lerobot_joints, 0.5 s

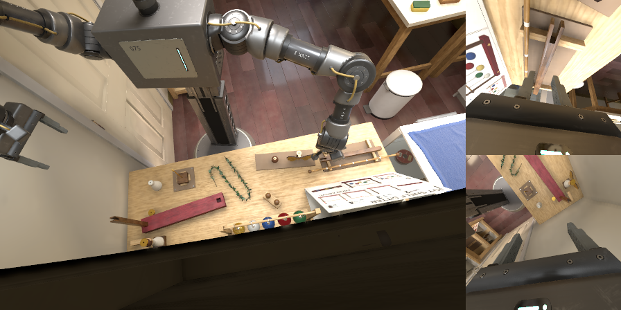R joints 150 13 -129 89 -72 58 -108, 500 -181 655, 0 0 -100, 99 -12 0, 92. L joints 67 74 -126 89 -48 -31 -146, 252 700 87, -13 49 -86, -97 -25 0, 34. Torso joints 920. Base. Camera 682 372 1104, -36 -16 -92, -9 99 -14
{"right_j1.pos": 149.5, "right_j2.pos": 12.9, "right_j3.pos": -129.5, "right_j4.pos": 89.5, "right_j5.pos": -71.7, "right_j6.pos": 57.5, "right_j7.pos": -108.3, "right_grip.pos": 83, "left_j1.pos": 67.2, "left_j2.pos": 74.4, "left_j3.pos": -126.0, "left_j4.pos": 89.2, "left_j5.pos": -48.4, "left_j6.pos": -31.2, "left_j7.pos": -146.3, "left_grip.pos": 30, "t1.pos": 920.3, "forward.pos": 0.0, "left.pos": 0.0, "turn_left.pos": 0.0}

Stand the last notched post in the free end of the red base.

{"right_j1.pos": 149.5, "right_j2.pos": 12.9, "right_j3.pos": -129.5, "right_j4.pos": 89.5, "right_j5.pos": -71.7, "right_j6.pos": 57.5, "right_j7.pos": -108.3, "right_grip.pos": 83, "left_j1.pos": 61.1, "left_j2.pos": 69.1, "left_j3.pos": -126.5, "left_j4.pos": 82.7, "left_j5.pos": -42.5, "left_j6.pos": -29.0, "left_j7.pos": -145.5, "left_grip.pos": 31, "t1.pos": 920.3, "forward.pos": 0.0, "left.pos": 0.0, "turn_left.pos": 0.0}
